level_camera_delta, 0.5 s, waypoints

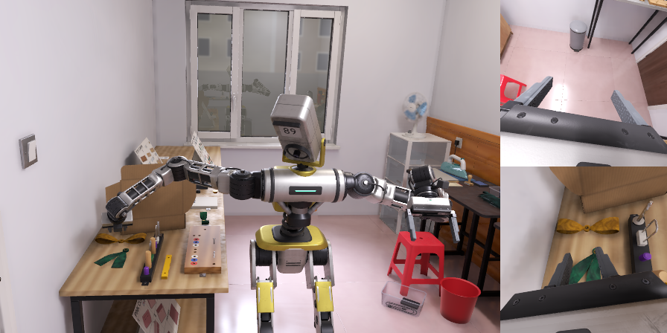R -511 674 1481, -24 70 67, 94 0 34, 44. L 551 485 1067, -4 68 -73, -100 1 7, 110. Base. Camera 800, 1 26 97, 100 -3 0

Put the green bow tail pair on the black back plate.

R508562508501516500500 L500500500 B500500500
